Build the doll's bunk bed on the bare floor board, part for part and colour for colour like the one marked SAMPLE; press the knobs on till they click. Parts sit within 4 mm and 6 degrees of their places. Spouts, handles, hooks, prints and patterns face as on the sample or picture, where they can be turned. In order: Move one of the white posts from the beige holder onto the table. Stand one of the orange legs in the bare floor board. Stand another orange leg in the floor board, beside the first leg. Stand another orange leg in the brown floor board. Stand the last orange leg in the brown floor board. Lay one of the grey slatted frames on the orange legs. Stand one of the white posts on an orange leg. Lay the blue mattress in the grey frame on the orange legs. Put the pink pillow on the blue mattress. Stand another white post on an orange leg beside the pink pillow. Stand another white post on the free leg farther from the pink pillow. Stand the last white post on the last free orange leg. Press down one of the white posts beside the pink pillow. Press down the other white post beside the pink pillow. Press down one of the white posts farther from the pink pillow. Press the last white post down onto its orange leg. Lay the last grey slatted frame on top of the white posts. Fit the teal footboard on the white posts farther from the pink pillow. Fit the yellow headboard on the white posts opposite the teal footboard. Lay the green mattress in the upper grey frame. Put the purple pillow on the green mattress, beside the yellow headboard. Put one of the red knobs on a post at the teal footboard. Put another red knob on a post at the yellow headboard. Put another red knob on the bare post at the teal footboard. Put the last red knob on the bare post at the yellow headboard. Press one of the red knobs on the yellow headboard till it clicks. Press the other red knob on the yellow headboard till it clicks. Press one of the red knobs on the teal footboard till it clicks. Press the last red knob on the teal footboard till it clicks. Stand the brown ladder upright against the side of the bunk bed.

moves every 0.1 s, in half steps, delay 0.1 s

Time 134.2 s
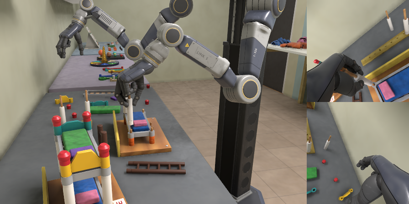C518 R406544558500600500437500422087t515496624i524598625m506598625r490541566l479539560e477542580 L480566446496600499598504519009t515465624i524441625m505441625r490458556l478459552e571560459

L503508500
L501502498
hold
hold
hold
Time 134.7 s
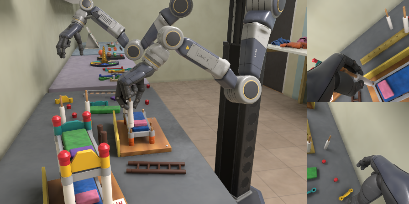C518 R406544558500600500437500422087t515496624i524598625m506598625r490541566l479539560e477542580 L481568446497600499598503519009t515465624i524441625m505441625r490458556l478459552e572560460

L503502500502498501500
L504504498503498503500
L504508498502500504500
L503510500
L503510500
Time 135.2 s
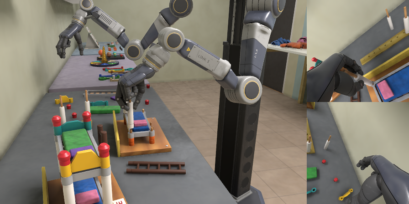C518 R406544558500600500437500422087t515496624i524598625m506598625r490541566l479539560e477542580 L481570446495600500598505519009t515465624i524441625m505441625r490458556l478459552e573561461

L503508500
L503508500
L503508500
hold
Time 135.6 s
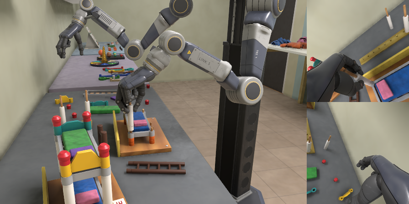C518 R406544558500600500437500422087t515496624i524598625m506598625r490541566l479539560e477542580 L481571446495600500598505519009t515465623i524441625m505441624r490458556l478459552e574562462

hold
hold
L503512500
L503518500t501487496i498508497m500506498r500499500
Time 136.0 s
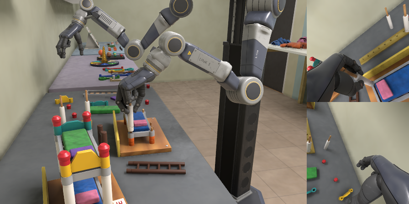C518 R406544558500600500437500422087t515496624i524598625m506598625r490541566l479539560e477542580 L480572446494600500598506519009t515465623i524441625m505441624r490458556l478459552e575562462

L503512500501500498500t500496499i499503499m500502499
L503504500t500501500i500499500m500499500r500501500
R501498498 L503502500t500502500i500498500m500498500r500501500
L503498500t500503500i500496500m500496500
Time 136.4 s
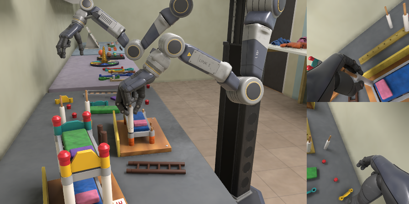C518 R406544558500600500437500422087t515496624i524598625m506598625r490541566l479539560e477542580 L480573446495600501598505519012t514466624i524440625m505440625r490458556l478459552e575562462

L504482501t500504500i500496500m500496500
L504460501t501505500i500494500m500495500r500500503l500501502
L500438503i500496500r500501504l500502506
L495426506t500504500i500496500m501496500r500501508
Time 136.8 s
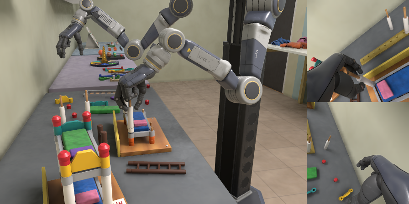C518 R406544558500600500437500422087t515496624i524598625m506598625r490541566l479539560e477542580 L481568446495600501598505519022t515471624i524434625m505435625r491459558l478459553e573561461

L483438522500502500500l500501503
L469462539500506500500l501500502
L452488559500508497500t500502501m500499501r499500502l501500502
L439504574500508497500
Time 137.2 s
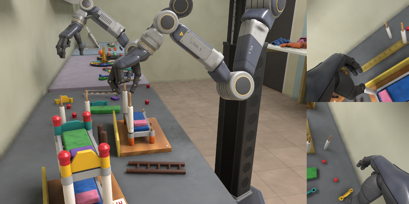C518 R406544558500600500437500422087t515496624i524598625m506598625r490541566l479539560e477542580 L473557454496600501599504516028t515474624i524432625m506432625r490459565l479461558e562555456

L433510580498508499500r500500501
L433512580500508500500l500500501
L433512580500508500500
L433510580500508500500
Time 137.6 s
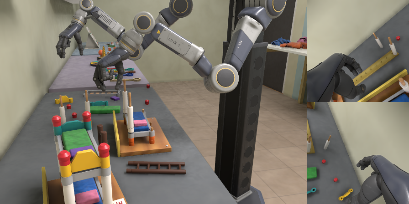C518 R406544558500600500437500422087t515496624i524598625m506598625r490541566l479539560e477542580 L458559472498600500600502510029t515475625i524432625m506431626r490460566l479461559e550550460

L432510581500508500500e445462521
L432512581500510500500
L433512580498510499500
L435510578500508500500
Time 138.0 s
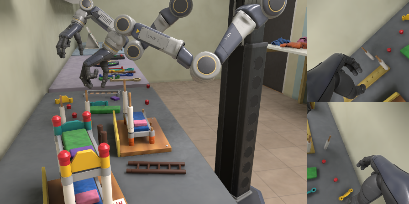C518 R406544558500600500437500422087t515496624i524598625m506598625r490541566l479539560e477542580 L443562489500600500600500503029t515475625i524432625m506431626r490459566l479461560e538541466

L444508568500506500500
L457508553500506500500
L475512532
L491518513
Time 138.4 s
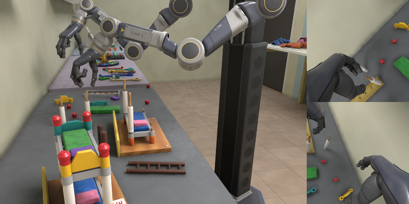C518 R406544558500600500437500422087t515496624i524598625m506598625r490541566l479539560e477542580 L433565501501600499600499499029t515475625i524432625m506431626r490459566l479461560e530533474

L500512503
hold
hold
hold
L501514498
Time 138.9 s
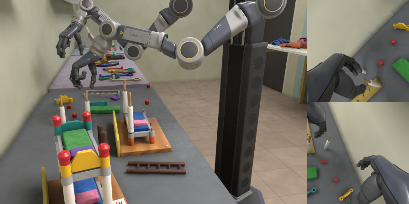C518 R406544558500600500437500422087t515496624i524598625m506598625r490541566l479539560e477542580 L432566502500600500600500499029t515475625i524432625m506431626r490459566l479461560e530533474

L503532500500502500500
L503550500
L503558500
L503556500
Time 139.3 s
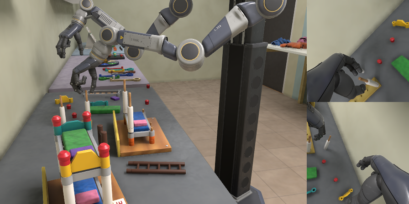C518 R406544558500600500437500422087t515496624i524598625m506598625r490541566l479539560e477542580 L432575502501600500600499498029t515475625i524432625m506431626r490459566l479461560e532536475

L504548501502500501500
L504536501
L503524500
L503512500
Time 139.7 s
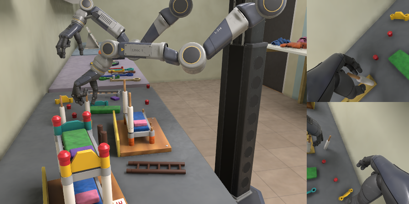C518 R406544558500600500437500422087t515496624i524598625m506598625r490541566l479539560e477542580 L432584502500600500600500498029t515475625i524432625m506431626r490459566l479461560e533538476

hold
hold
Lt500494500i500504500m500505500
Lt500488500i500511500m500512500
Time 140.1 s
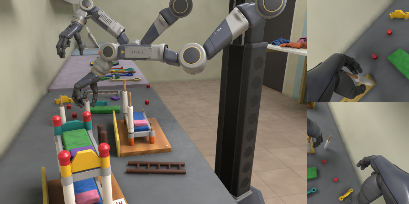C518 R406544558500600500437500422087t515496624i524598625m506598625r490541566l479539560e477542580 L432586502500600500600500498028t515474625i524432625m506432626r490459566l479461560e533538476

Lt501493499i499502500m500503499
Lt500497500i500502500m500503500
Lt500498499i500501499m500502499
Lt501490498i500507499m500507499r500500499l500500499
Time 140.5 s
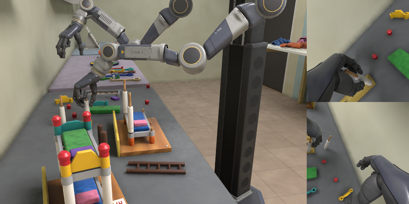C518 R406544558500600500437500422087t515496624i524598625m506598625r490541566l479539560e477542580 L432586502500600500600500498015t515467625i524437625m506438625r490459566l479461560e533538476

Lt502483495i499510498m500509497r500500497l501500497
Lt502482494i498509498m500508497
L503496500i498509497m500509496r500500497
L503482500t501483493i498510496r500500497l501500497
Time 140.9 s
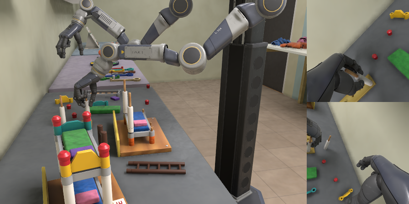C518 R406544558500600500437500422087t515496624i524598625m506598625r490541566l479539560e477542580 L432586502500600500600500498010t515464624i524439626m506441625r490460563l479461557e533538476

L503462500
L504434498t501482493m499509496r500500497
L507410498i498510497r499500497l500500498
L510396498500502500500t502481493l500500498
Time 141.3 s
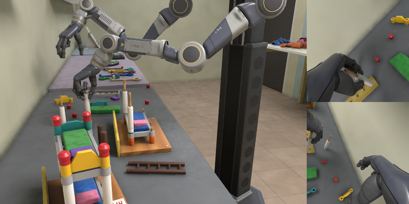C518 R406544558500600500437500422087t515496624i524598625m506598625r490541566l479539560e477542580 L432573502500600500600500498009t515465624i524440625m506441625r490460560l480461554e532536475

L515394497r500499497e483470483
L524394497500502500500r500499498l500499499
L531396495500504500500
L543402493500504500500
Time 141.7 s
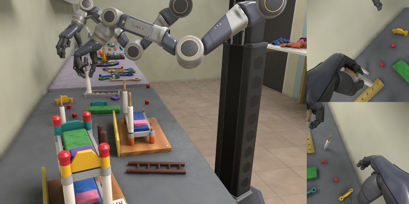C518 R406544558500600500437500422087t515496624i524598625m506598625r490541566l479539560e477542580 L436553501499600500600501496009t515464624i524439625m506442625r490459557l479460552e530532472

L556408490500506500500i498511496r500499499l500499499
L571424488500508500500
L587442485500510500500
L598468482500510500500r499499499l500499499
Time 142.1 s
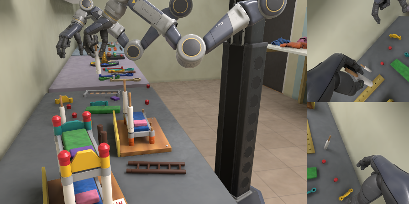C518 R406544558500600500437500422087t515496624i524598625m506598625r490541566l479539560e477542580 L451533499498600500600502490009t515464624i525440625m506442625r490458556l478459551e531532466

L604488481502510501500
L605510483500510500500
L602528483500512500500
L590544485500510500500
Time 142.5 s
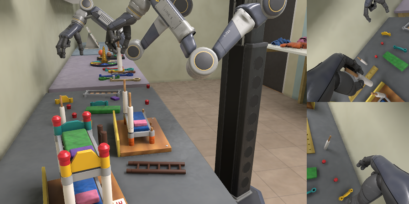C518 R406544558500600500437500422087t515496624i524598625m506598625r490541566l479539560e477542580 L473534495496600500598504483009t515464624i525440625m506442625r490458556l478458551e542543462

L574556488501508498500
L555562492501506498500
L539562494500504500500
L530564496
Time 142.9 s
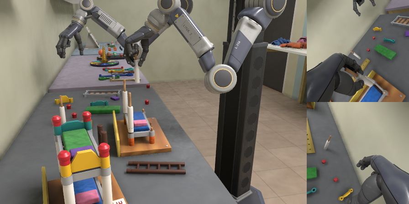C518 R406544558500600500437500422087t515496624i524598625m506598625r490541566l479539560e477542580 L484545493496600501598504479009t515464624i525440625m506442625r490458556l478458551e553553462

L524566497500502500500
L515568497
L510568498
L507558498
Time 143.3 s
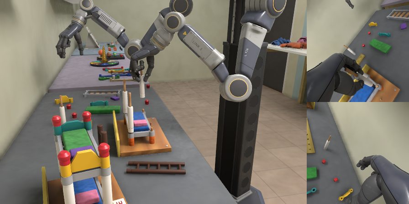C518 R406544558500600500437500422087t515496624i524598625m506598625r490541566l479539560e477542580 L488562493496600501597504477009t515464624i525440625m506442625r490458556l478458551e571562467

L504542498
L503524500t502482494i497512496r500499500
L502510501
L503502500
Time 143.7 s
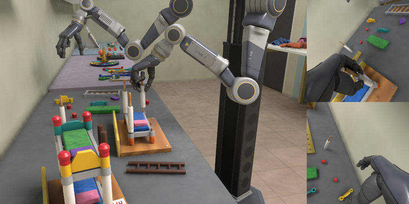C518 R406544558500600500437500422087t515496624i524598625m506598625r490541566l479539560e477542580 L489568493496600501597504477009t515464624i524440625m506442625r490457556l478458551e576564470

L503500500
hold
hold
L504500498506502502500
L505502497512502505500
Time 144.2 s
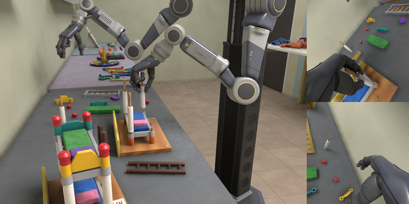C518 R406544558500600500437500422087t515496624i524598625m506598625r490541566l479539560e477542580 L489569493496600503597505477009t515464624i524440626m506442625r490457556l478458551e576564470

L505504497
L504506498
L503508500
L503508500
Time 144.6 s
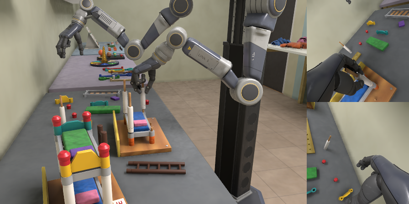C518 R406544558500600500437500422087t515496624i524598625m506598625r490541566l479539560e477542580 L489570492494600506597507477009t515464624i524440626m506442625r490457556l478458551e579565471

L503508500
L503508500
hold
hold
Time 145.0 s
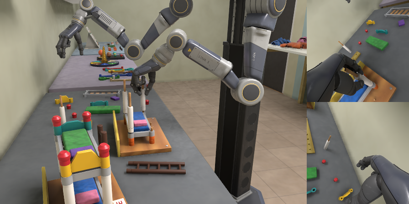C518 R406544558500600500437500422087t515496624i524598625m506598625r490541566l479539560e477542580 L489571492494600506597507477009t515464624i524440626m506442625r490457556l478458551e580565472

hold
R503504484t500509500i500490500m500491500 L503510500
R505510464t500513500i500487500m500488500 L503518500t502486496i498510497m500506498
R507518440t500513500i500487500m500488500 L503510500t500495499i499503499m500502499
R507524422t500512500i500487500m500488500 L504500498t500501500i500499500m500499500
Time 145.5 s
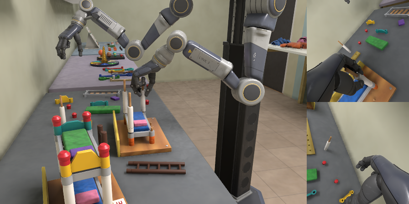C518 R406546553500600500437500422068t515505624i524587625m506588625r490541566l479539560e478544577 L489573493494600506597507477009t515464624i524440626m506442625r490457556l478458551e581566472

R506530407t500512500i500487500m500488500 Lt500502500i500498500m500498500
R507532403t500511500i500488500m500488500 Lt500503500i500497500m500496500
R510532403t500510500i500493500m500489500 Lt500504500i500496500m500495500
R510530403t500508500i500495500m500495500 Lt500507500i499494500m500493500r500502504l500502504
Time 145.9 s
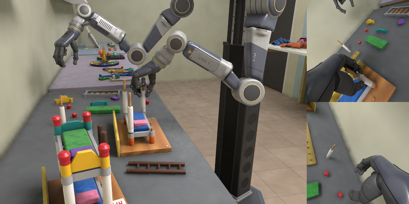C518 R407552535500600501437500422043t515517624i524574625m506576625r490541566l479539560e480546571 L489573492494600506597507477014t515467624i524437626m506440625r490457556l478458551e581566472

R509530402497498500500t500502500i500497500m500496500 Lt500505500i499497500r500501503l500501503
R509532402t500503500m500498500 L501496498r500502507l501502506
R509532402t500503499i500498499m500497499 L500482500r500500504l501501503
R509532404t500502500i500499500m500499500 L503464500r500500504l500500502
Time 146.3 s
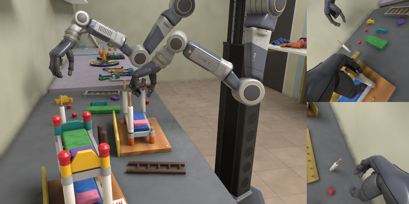C518 R409560511500600500438500421030t515524624i524569625m506569625r490541566l479539560e482547561 L489572492494600506597507477025t515473624i523433626m506433625r490459561l478460555e580565472

R508526417t500506499i500497500m500497499l500500499 L503438500r500500502l500500502e458486469
R507522434t500500501i500500501m500500501l501500500 L504418498m501500500r500500502
R504522459t500499500 L511406491500498500500r500500502
R503522481 L521406481501496498500r500500502l501500502
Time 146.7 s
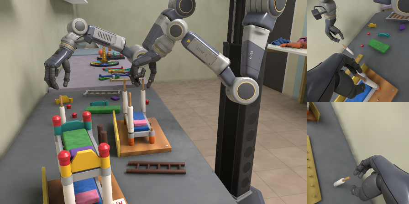C518 R410566494500600500438500421025t515527624i524567625m506567625r490541566l479539559e482547555 L489558492494600506597507477025t515473624i523433626m506433625r490459564l478461558e569561465

R504512495i500501500m500501500 L536424465500496497500r500501501
R503502500 L549448450497494497500r500501501
L561480436497492497500
L567504429497492497500
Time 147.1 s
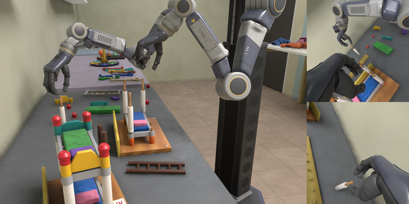C518 R410569493500600500438500421028t515525624i524568626m506568626r490541566l479539560e483547555 L496544485495600505598506480025t515473624i523433626m507433625r490459566l479461559e564558460

L569522427497492497500
L567532429498492496500
L566534427498492496500
L567534429497492497500
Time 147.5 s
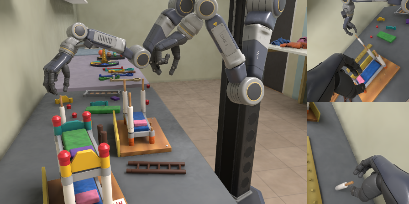C518 R410569493500600500438500421028t515525624i524568626m506569626r490541566l479539560e483547555 L510548469496600504599504487025t515473624i523433626m507433625r490460566l479461559e577563463

L566534430497490497500
L566536430495490496500
L565540432495492496500
L561546436498494496500
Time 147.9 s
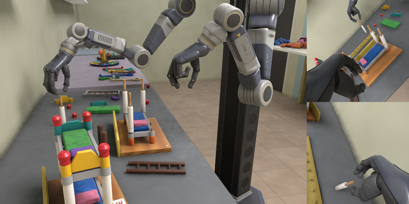C518 R410569493500600500438500421028t515525624i524568626m506569626r490541566l479539560e483547555 L525555453498600501600502493025t515473624i523433626m507433625r490460566l479461559e588566472

L547560448498494496500
L533570465
L517560483498498499500
L508542494
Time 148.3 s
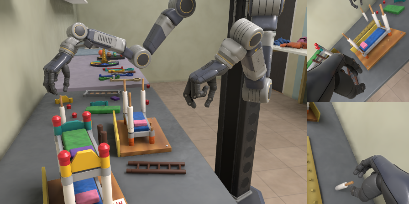C518 R410569493500600500438500421028t515525624i524568626m506569626r490541566l479539560e483547555 L536570441500600501600500498025t515473624i523433626m507433625r490460566l479461559e595567486

L503522500
hold
hold
hold
